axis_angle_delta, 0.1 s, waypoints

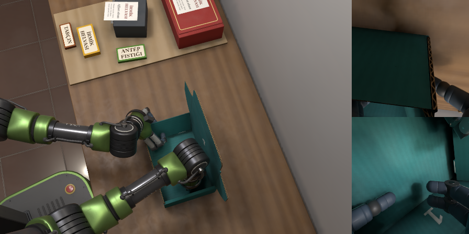R 607 -133 15, 22 43 -88, 40 78 48, 42, tips 0 -29 127, 12 30 130, -12 30 131. L 571 -5 26, 47 -13 -87, 18 98 -5, 30, tips 0 26 130, 12 -24 131, -12 -19 131. Base. Camera 433 -381 1208, 16 31 -94, 89 -46 0

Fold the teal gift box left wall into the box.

right position: -0.2 0.1 -1.6; rotation: 0.95 -0.21 0.24 1.2; gripper: 6.1; thumb: 0.0 -2.2 0.7; index: 0.0 0.0 0.0; middle: 0.0 -0.1 0.0
left position: 0.4 0.6 -0.2; rotation: -0.83 0.55 0.11 0.7; gripper: 0.0; thumb: 0.0 -2.0 -1.2; index: 0.0 1.5 -0.8; middle: 0.0 1.4 -0.8
base: 0.0 0.0 0.0
